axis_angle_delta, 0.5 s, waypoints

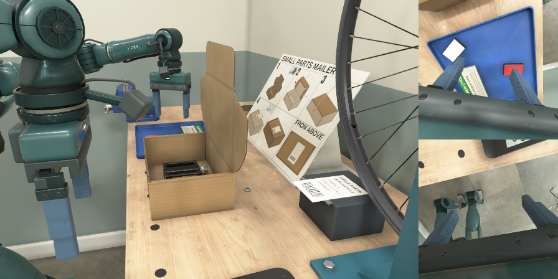R 351 -328 159, 0 0 -100, 0 -100 0, 110. L 537 236 113, 0 -1 -100, -86 51 0, 79. Base. Camera 431 -673 373, 22 91 -36, 97 -24 0

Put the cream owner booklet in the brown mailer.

right position: 0.0 0.0 0.0
left position: 8.1 9.9 -3.0; rotation: 0.01 -0.01 1.00 29.9
base: 0.0 0.0 0.0
